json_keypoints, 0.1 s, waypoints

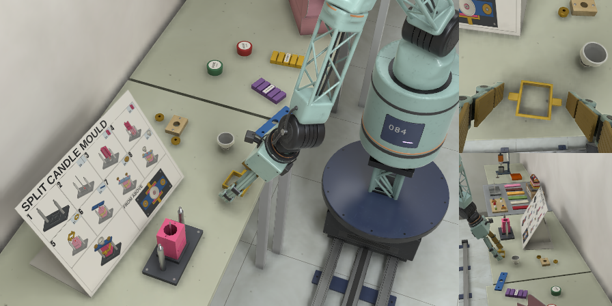R 607 -391 27, -7 -50 -87, -99 15 0, 120. Base. Camera 1635 -8 1419, -61 -24 -76, -37 93 0
{"arm": {"points": [616.1, -331.9, 130.8, 676.5, -401.5, 26.9, 538.2, -381.1, 27.0]}, "base": [0.0, 0.0, 0.000]}

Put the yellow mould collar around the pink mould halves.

{"arm": {"points": [616.0, -331.5, 132.3, 661.7, -398.8, 28.4, 553.2, -383.0, 28.3]}}
